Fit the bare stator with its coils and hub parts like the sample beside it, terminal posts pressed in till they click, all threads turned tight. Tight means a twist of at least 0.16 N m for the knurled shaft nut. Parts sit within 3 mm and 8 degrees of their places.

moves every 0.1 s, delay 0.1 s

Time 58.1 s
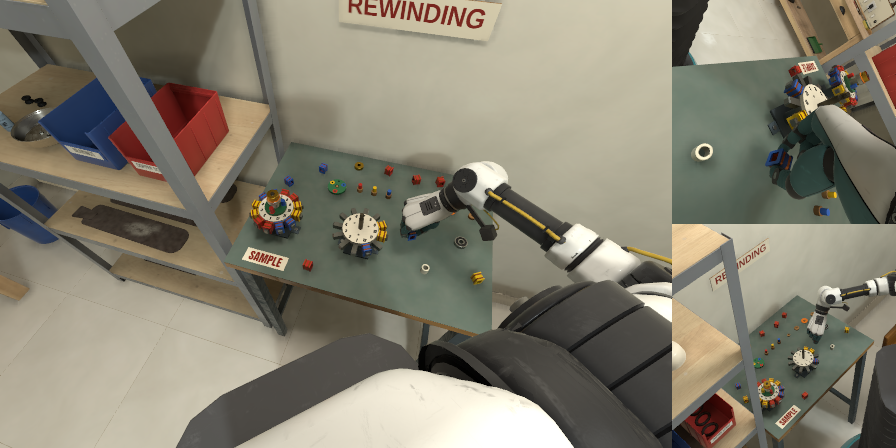C556 R544664349496598517405501470006t515532624i516563625m507544564r490541558l479540552e599598280 E475555

R468496469499466501500
R468497476500471500500
R472498483500478500500r500501499l500501499
R483498491499488500500
R494499497
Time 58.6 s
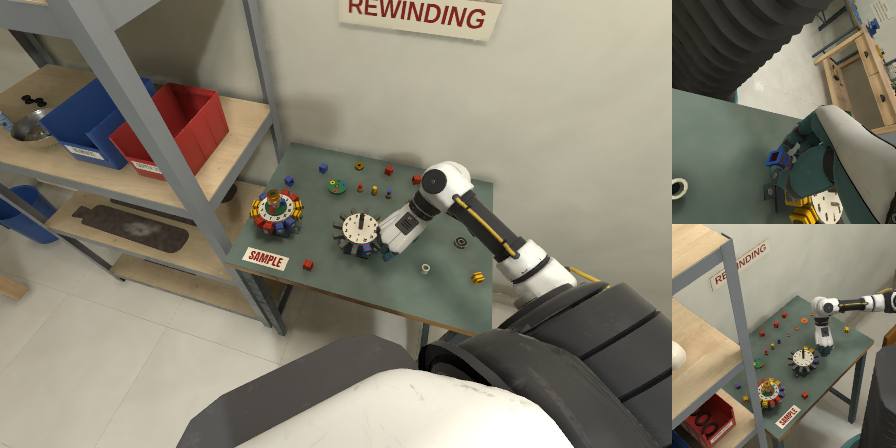C556 R531663338488598513427500432007t515532624i515563625m507545563r490542556l478542551e585613279 E475555

hold
hold
R497499503499500501500
R494499506499500503500
R493499508
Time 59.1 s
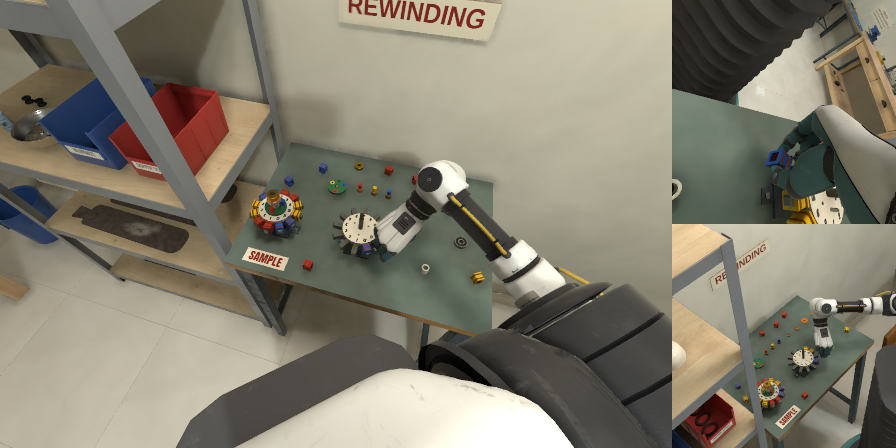C556 R529663339486598511427498432007t515532624i515563625m507545563r490542556l478542551e583614281 E475555

R493499507t501512497i502487496r500501500
R493499507t500504499i500496499
R494499505t500499500i500501500r500499500
R495499504t500497500i500503500r500499500
Rt500495500i500505500
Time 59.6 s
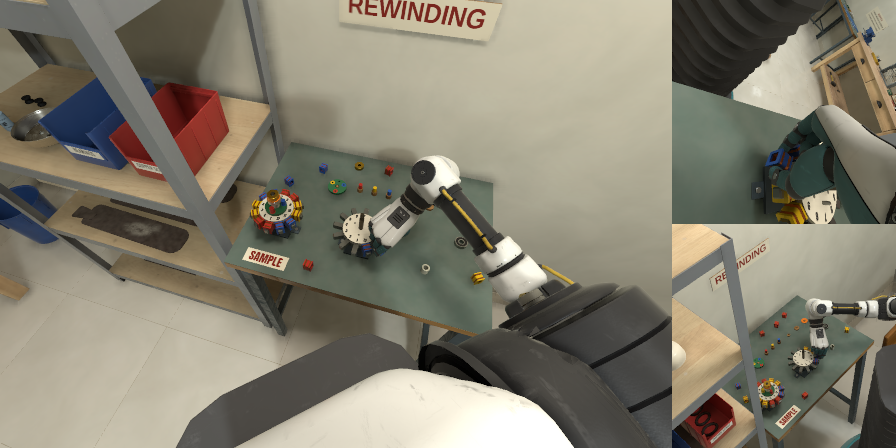C556 R527663342485598511427497432010t515530624i515565625m507545563r490542556l478542550e578616283 E475555

R499499499
R501498497m500499502r500500502l500499501
R504498494500500499500t500498500m500499506r500500504l500498505
R506499491501500498500t500505500i500495500m499499511r500499509l501498509
R505499490501500498500t500504500
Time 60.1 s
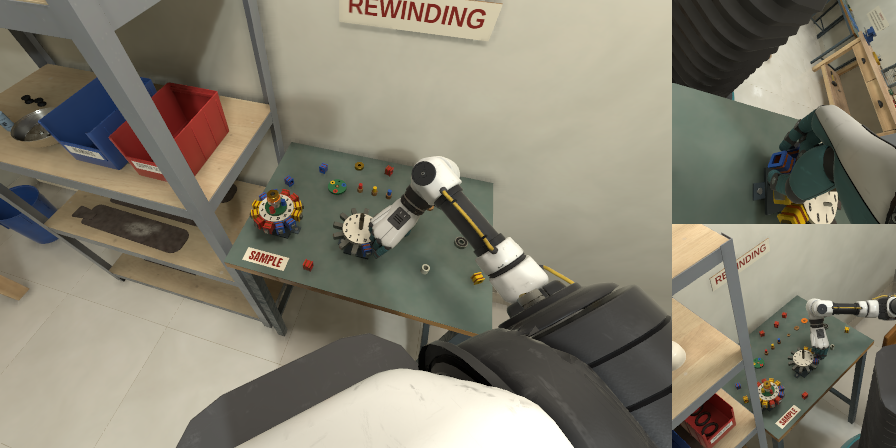C556 R528663341486598511427498432015t515526624i515568625m507544566r490541559l478540553e579616282 E475555

R505499492501500498500i500495500
R503498495t500503500i500496500m500500502
Rt500501500i500497499
Rt500507498i501492497m500500499r500500499l500500499
Rt500501500i500497500m500500501r500500501l500499500
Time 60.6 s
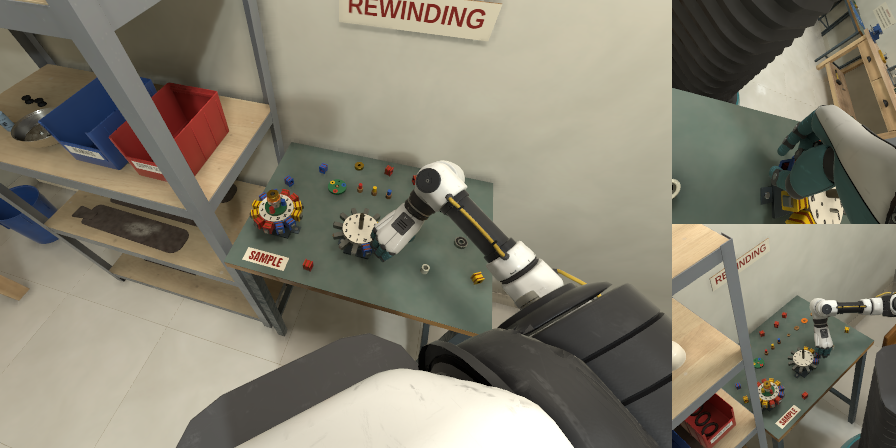C556 R530663338488598513427500432005t515532624i516560624m506544574r490541565l479539559e583614280 E475555

R497499501t501506499i501493499m500500499r500500499l500500499
R496499503t501510497i502490497m500500497r500500497l500500497
R494499505t500500501i500501500m500500501r499500500l500500501
R493499506t499495502i499507502m500500501l500500501
R492499507r500500502
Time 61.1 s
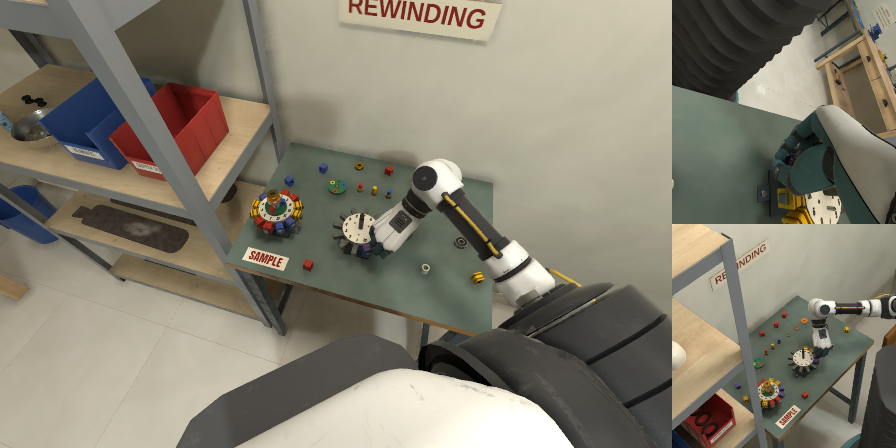C556 R528663340488599513427500432000t516536624i516556624m506544574r490540565l479539559e580616281 E475555

R491498508r500500501
R494498505
R497499502
hold
Ri499501500
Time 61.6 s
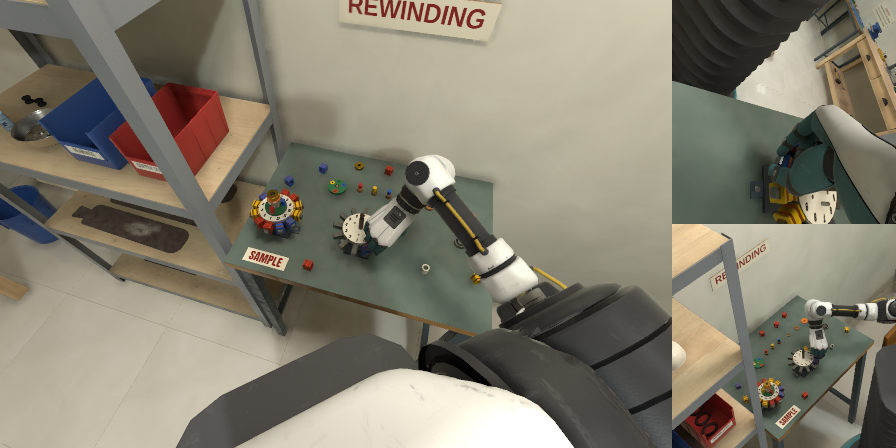C556 R526663342488599512427500432004t517533625i516560625m506544574r490540566l478539559e576618283 E475555

R499498500t497500500
R503497495
R508494491t497494499i499506500
R511485493500502500500t498490499i499509500
R513475500500507500500t501492500i500508500
R521475512499517499500
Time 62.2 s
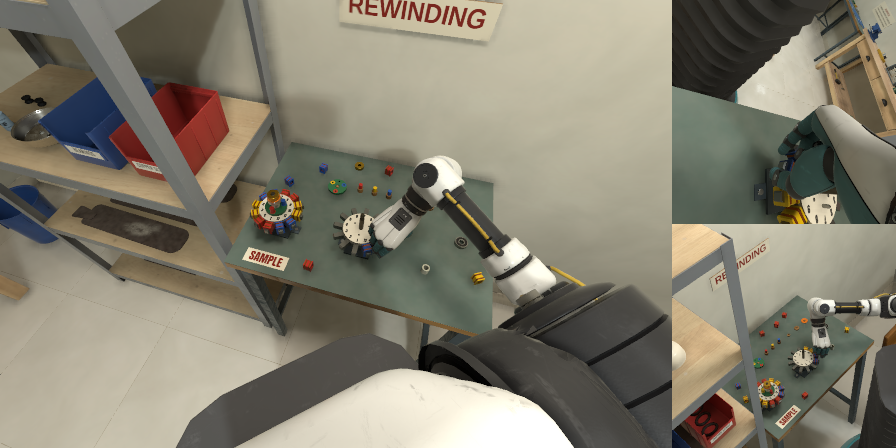C556 R530659340489598513425500433014t513526624i515567625m506544574r490540566l478539559e587610282 E475555

R528481523497527499500
R528487531497533499500
R524491534497534499500
R521494536498534499500
R519496537498534499500
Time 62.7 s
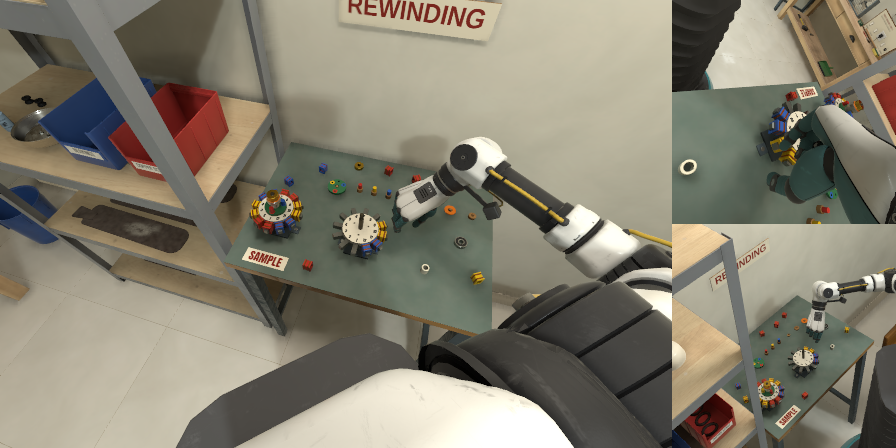C556 R544651354498599512402500480018t515524625i515570625m506544574r490540566l478539559e601591285 E475555

R517497537498533500500
R516497537498533500500
R514498539498534501500
R512498539498534501500
R511498540498534501500
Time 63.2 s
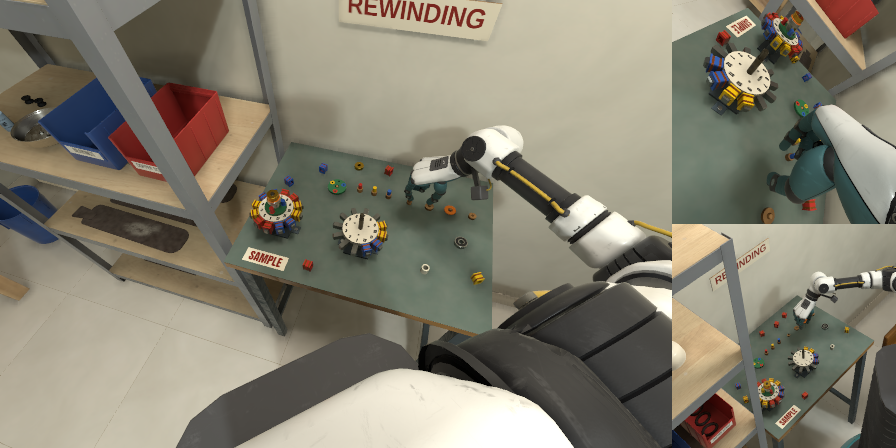C556 R553650374502600506409500541018t515524625i515570625m506544574r490540566l478539559e597595288 E475555

R509498541498533501500
R506499542498533501500
R503499542498533501500
R497499537499528501500
R491499528500520501500
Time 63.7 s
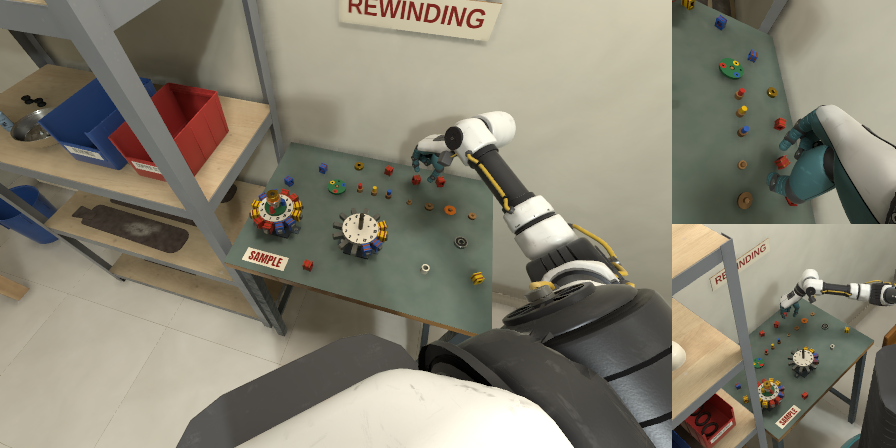C556 R558650396501600500448500585018t515524625i515570625m506544574r490540566l478539559e578607298 E475555

R492499515500510500500
R496499504500503499500
hold
hold
hold
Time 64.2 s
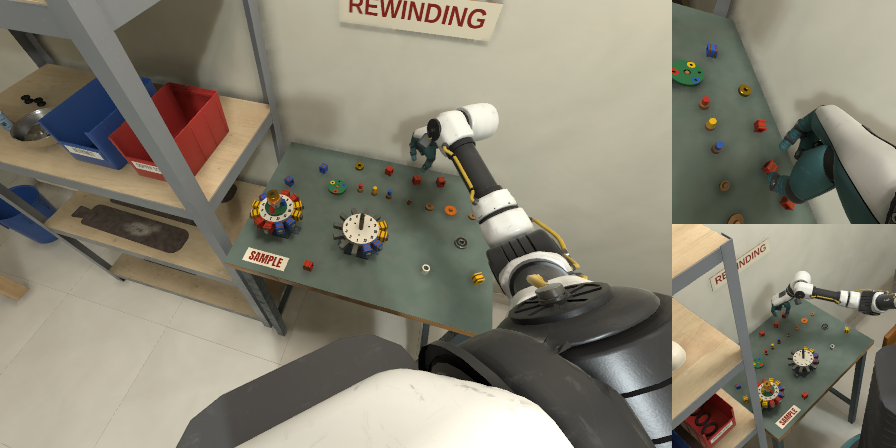C556 R556650402500600500460500592018t515524625i515570625m506544574r490540566l478539559e572608301 E475555

R498498498
hold
R498497498
hold
hold
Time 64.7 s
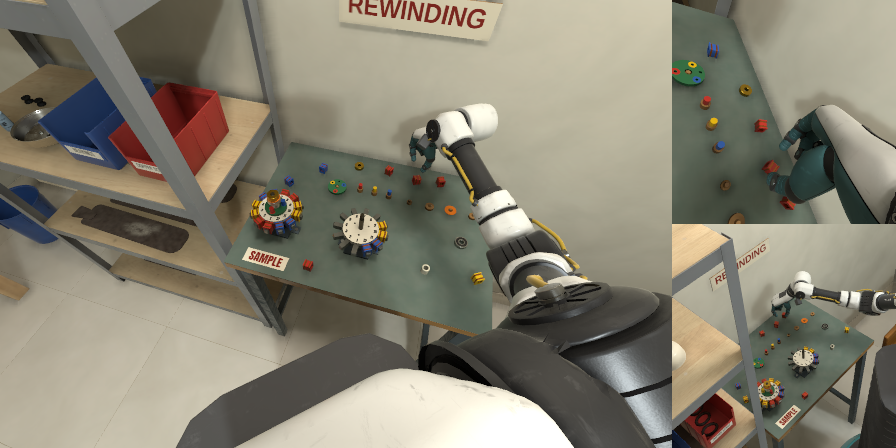C556 R556650401501600500460500591018t515524625i515570625m506544574r490540566l478539559e572608300 E475555

hold
R500501499
R500507499e501508500
R499516499e501517501
R499524498e501524500
R499525499e500524500
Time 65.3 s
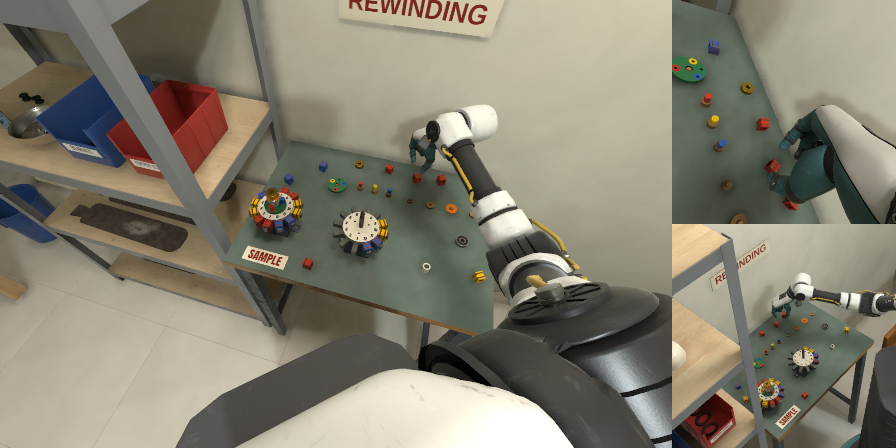C556 R556651401501600500459500591018t515524625i515570625m506544574r490540566l478539559e572609300 E475555

R500521499e501522501
R499518499e502521501
R499515499e503520501
R499510499e505518502
hold
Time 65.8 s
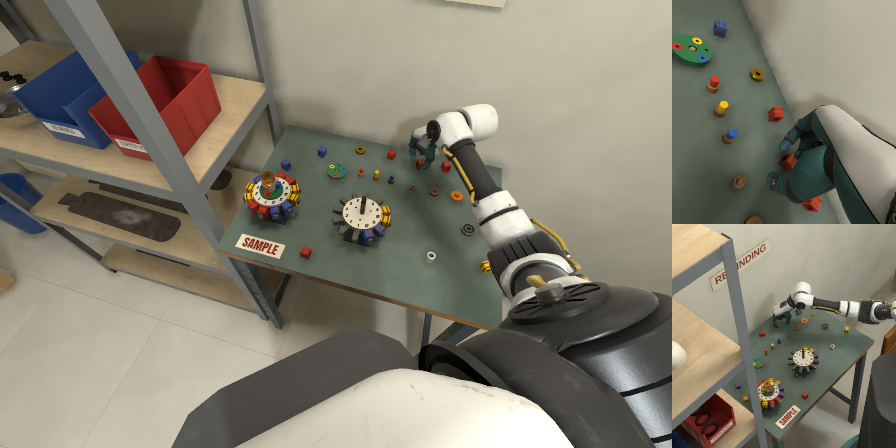C557 R557651399501600500460500591018t515524625i515570625m506544574r490540566l478539559e574610298 E475555

hold
hold
hold
hold
R504499505499504502500
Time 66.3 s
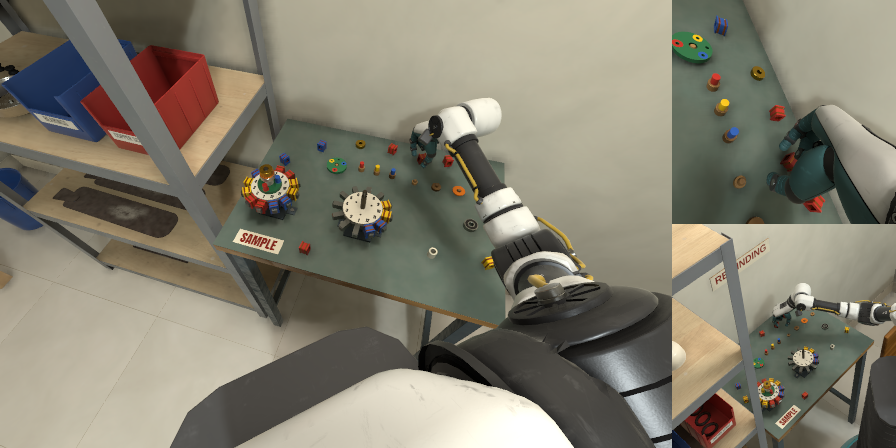C557 R557649399501600500459500591018t515524625i515570625m506544574r490540566l478539559e575608298 E475555

R509499512498509505500
R513499518498514508500
R515501521498516510500
R514502519498515509500
R511502514499512507500
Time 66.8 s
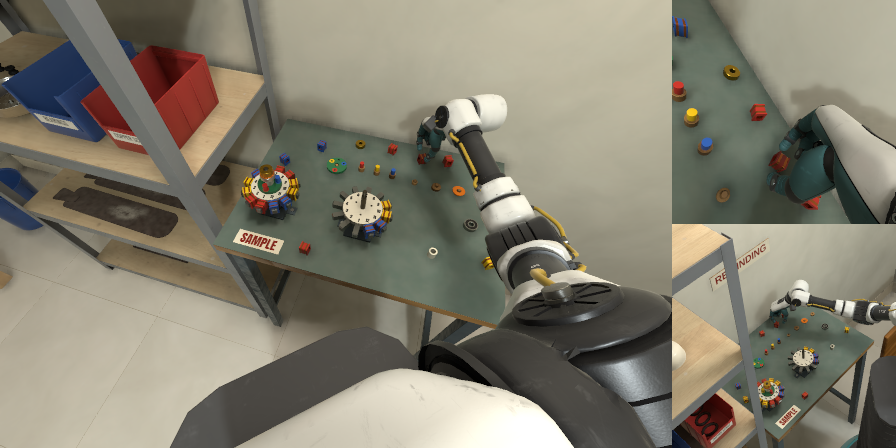C557 R562650407487599497479500598018t515524625i515570625m506544574r490540566l478539559e571604305 E475555

R506501507
hold
hold
hold
R497506499500500500500
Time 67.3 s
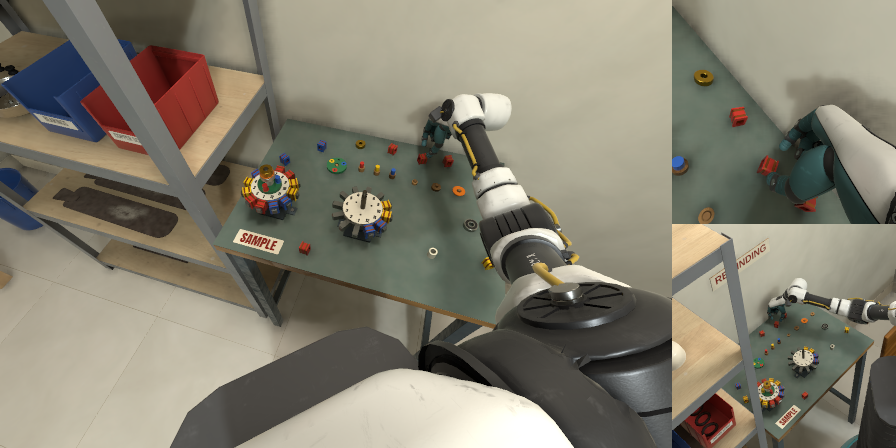C557 R565651410483599498487500599018t515524625i515570625m506544574r490540566l478539559e570603307 E475555

R495515499t500503500i500499500
R496517499500499500500t500507499i500495499
R498513499t500506500i500495500
R499509498t500505500i500496500
R499505498t500503500i500497500
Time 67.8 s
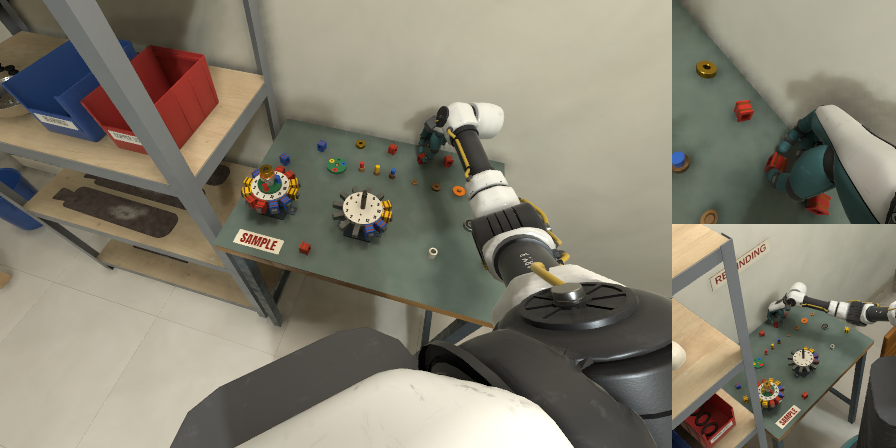C557 R564658410483598497486500599011t515529624i515566625m506544574r490540566l478539559e567604308 E475555

R500501498t500504500i500495500
Rt500499500i500499500
Rt500506498i500494498
Rt501512496i502488496m500500497r500500497l501500497
R499496498t501518494i502484494
R499489498i502485495m500500497r500500497
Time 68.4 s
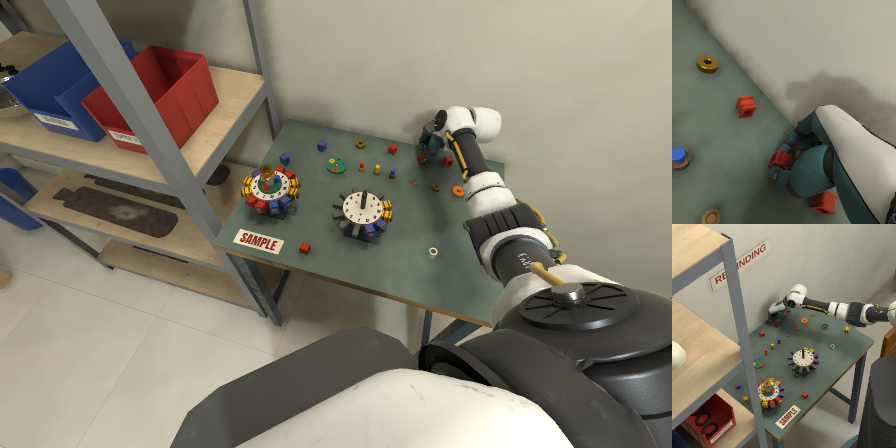C557 R563660410483598498486500599007t515532624i516563625m506544572r490540564l479539558e566604308 E475555

R499468498500500499500m500500497r500500497l501501498
R499448497500500498500t502516495m500500497l501501498
R495439493501500495500m500500497r500500497l500500498
R491439488501499492500m500500497r500500497l500500498
R484447478501498489500
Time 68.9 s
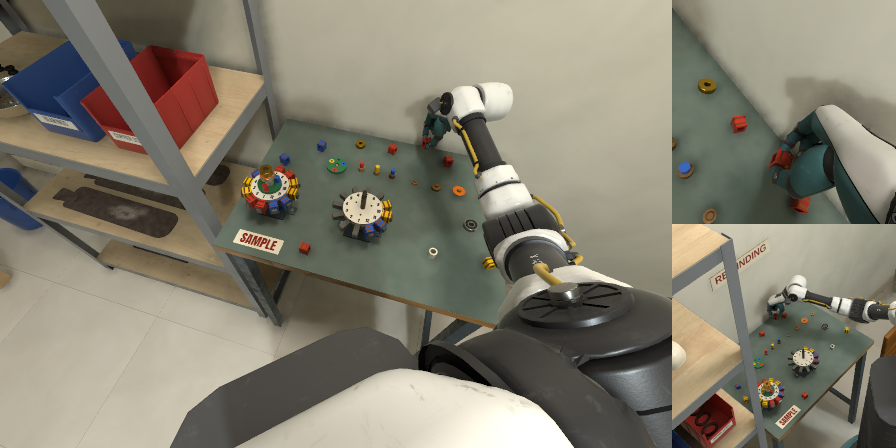C557 R562639409488599499486500599006t515532624i515563625m507544568r490540560l479540555e573602305 E475555

R477454469502498487500m500500497r500501497l500501498
R471464460502496487500
R467474454502495488500m500500497l500501498
R465483450501493490500
R465488449501491492500m500501498r500501499l500501499
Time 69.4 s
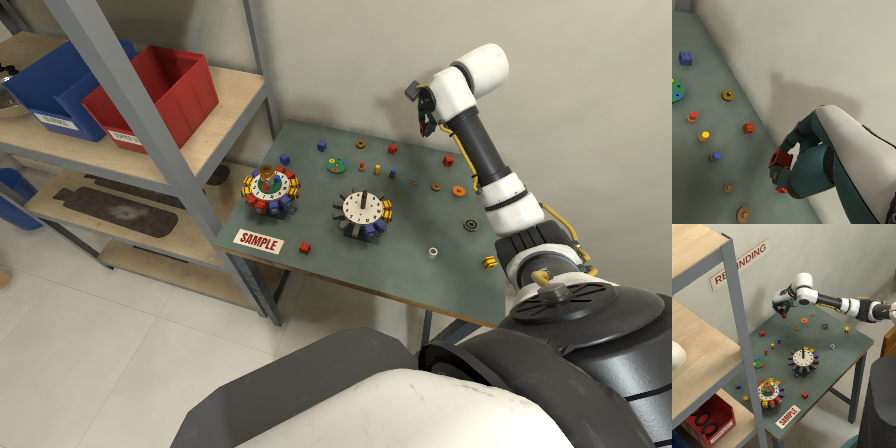C557 R551620393509600503481499598006t515532624i515563625m507544564r490541557l478541552e576606299 E475555

R465492450500490495500
R465495449500489497500
R465498449499486500500r499502499
R465500448498484502500
R465502449497482504500
